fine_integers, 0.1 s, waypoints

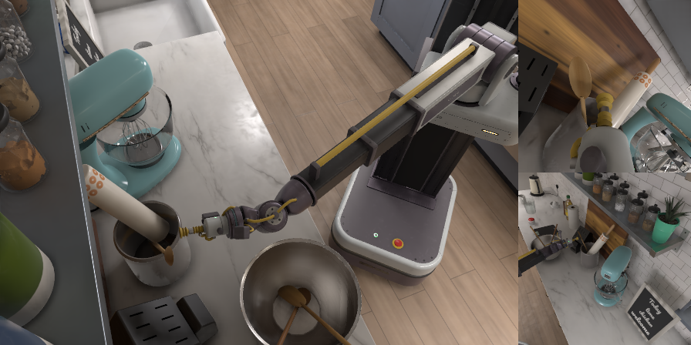R 874 -479 241, 64 -74 18, -53 -27 80, 40. Camera 1151 -175 1012, -51 -24 -83, -41 91 0
87422,-47932,24124,14837,702,10994,4000

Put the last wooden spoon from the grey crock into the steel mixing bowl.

88357,-45882,22814,14246,3908,9288,4000
